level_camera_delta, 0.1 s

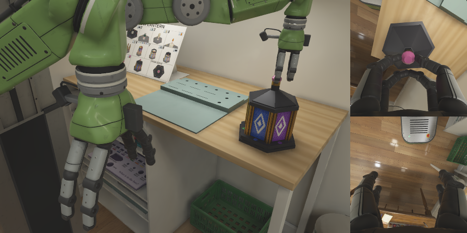R -89 276 318, 0 100 0, 45 0 89, 126, tips 18 -74 147, 18 74 147, -18 74 147, -18 -74 147. L 340 282 808, 0 100 0, 32 0 95, 22, tips 18 18 146, 18 -20 146, -18 -4 140, -18 5 141. Base. Camera 501, 0 46 89, 100 -1 0

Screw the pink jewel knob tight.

R500500500 L497502493500558499485t500464479i500549467m500530479r500469478 B500500500
